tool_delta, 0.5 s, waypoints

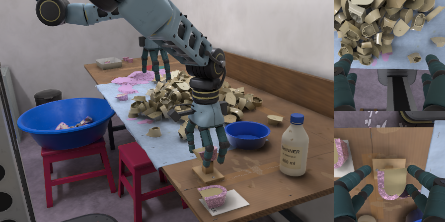R 74 370 695, -1 100 1, -37 -1 93, 57, tips 19 -37 131, 19 37 131, -19 37 131, -19 -36 131. L -51 255 1065, 0 100 0, 38 0 -92, 112, tips 19 66 131, 19 -66 131, -19 -66 131, -19 66 131. Base. Camera 430, -2 35 94, 100 5 0

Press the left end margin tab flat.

R503501478500500500499t500499500i500500500m500500500r500500500 L500500500500500500500 B500500500
